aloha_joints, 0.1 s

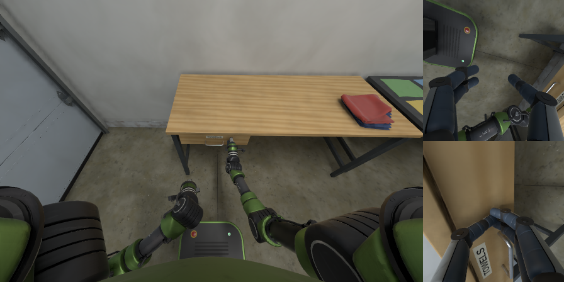R joints -13 6 64 -153 -33 -24, 688 -131 711, 87 1 -50, -50 3 -86, 0, tips 0 -2 144, 12 3 147, -12 2 147. L joints -56 -29 144 -44 -90 -121, 287 89 837, 18 0 -98, 96 21 17, 51, tips 0 35 146, 12 -33 147, -12 -33 147. Torso joints 538. Base. Head 0 54. Camera 104 0 1534, 58 0 -81, 0 -100 0
[-0.976, -0.508, 2.516, -0.775, -1.563, -2.113, 0.40, 0.000, 0.035, 0.146, 0.012, -0.033, 0.147, -0.012, -0.033, 0.147, -0.235, 0.110, 1.121, -2.671, -0.569, -0.419, 0.00, 0.000, -0.002, 0.144, 0.012, 0.003, 0.147, -0.012, 0.002, 0.147, 0.538, 0.000, 0.000, 0.000, 0.001, 0.950]

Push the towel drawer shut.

[-0.975, -0.507, 2.516, -0.774, -1.562, -2.113, 0.40, 0.000, 0.034, 0.146, 0.012, -0.033, 0.147, -0.012, -0.033, 0.146, -0.234, 0.122, 1.106, -2.676, -0.573, -0.412, 0.00, 0.000, -0.002, 0.142, 0.012, -0.002, 0.145, -0.012, -0.002, 0.145, 0.538, 0.000, 0.000, 0.000, -0.002, 0.950]
